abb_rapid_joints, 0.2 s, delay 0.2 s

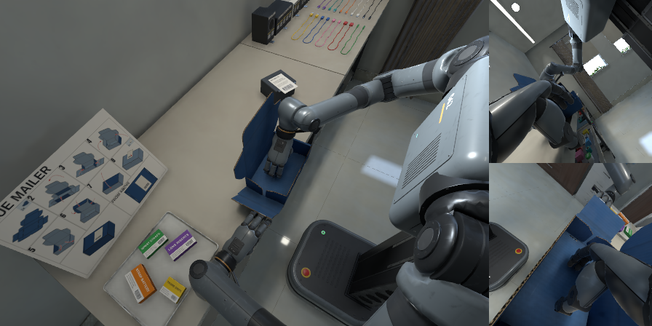R joints 25 38 -51 115 56 -75 -28, 420 -42 827, 0 -20 -98, -1 98 -20, 70, tips 17 2 124, 27 88 125, 6 89 124, -17 91 121. L joints -1 45 -12 87 128 -89 -99, 369 210 823, -10 -71 -69, 6 69 -72, 63, tips 17 -7 124, 27 -86 125, 6 -86 124, -16 -86 121. Torso joints 694. Base. Camera 270 418 1565, 31 -45 -84, -85 -52 -4
T_ROB_R: MoveAbsJ [25.1,38.1,-51.0,115.4,55.7,-74.8,-28.5], vmax, fine, tool0;
T_ROB_R: g_MoveTo 69.7;
T_ROB_R: Set_thumb [16.8,2.3,123.6];
T_ROB_R: Set_index [27.3,87.6,124.9];
T_ROB_R: Set_middle [5.6,89.3,124.3];
T_ROB_R: Set_ring [-16.6,91.2,121.1];
T_ROB_L: MoveAbsJ [-0.9,45.0,-11.7,87.2,127.6,-89.4,-99.2], vmax, fine, tool0;
T_ROB_L: g_MoveTo 62.8;
T_ROB_L: Set_thumb [16.7,-6.7,123.8];
T_ROB_L: Set_index [27.1,-85.9,124.8];
T_ROB_L: Set_middle [5.6,-86.1,124.4];
T_ROB_L: Set_ring [-16.1,-86.5,121.2];
Set_torso [694.3];
Set_base [0.0,0.0,0.0];

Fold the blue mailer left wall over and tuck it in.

T_ROB_R: MoveAbsJ [24.6,40.4,-49.5,117.2,57.6,-75.7,-29.8], vmax, fine, tool0;
T_ROB_R: g_MoveTo 56.1;
T_ROB_R: Set_thumb [16.8,9.7,123.6];
T_ROB_R: Set_index [27.2,82.2,124.8];
T_ROB_R: Set_middle [5.6,84.4,124.7];
T_ROB_R: Set_ring [-16.0,81.3,121.2];
T_ROB_L: MoveAbsJ [-3.6,44.4,-11.6,91.3,126.9,-85.7,-98.5], vmax, fine, tool0;
T_ROB_L: g_MoveTo 62.9;
T_ROB_L: Set_thumb [16.8,-6.9,123.8];
T_ROB_L: Set_index [27.2,-85.7,124.8];
T_ROB_L: Set_middle [5.6,-86.9,124.5];
T_ROB_L: Set_ring [-16.6,-86.1,121.2];
